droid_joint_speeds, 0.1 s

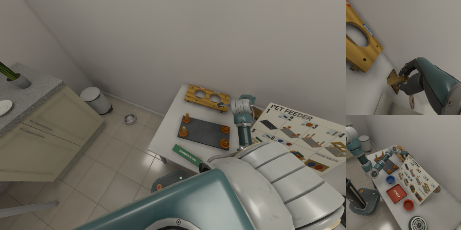R joints -15 21 33 110 -15 -66 17, 339 -576 134, -15 -48 -86, 72 -65 24, 14, tips 15 31 124, 24 59 125, 6 60 125, -10 43 56, -22 42 51. Torso joints 841. Base. Camera 114 -28 726, 47 -17 -86, -35 -94 0

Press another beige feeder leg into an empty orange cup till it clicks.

[-0.71, -0.10, 0.05, 0.58, 0.51, 0.38, -0.27, 1.00, 0.000, 0.000, 0.000, 0.000, 0.000, 0.000, 0.000, 0.000, 0.000, 0.000, 0.000, 0.000, 0.000, 0.000, 0.000, 0.000, 0.000, 0.000, 0.00]
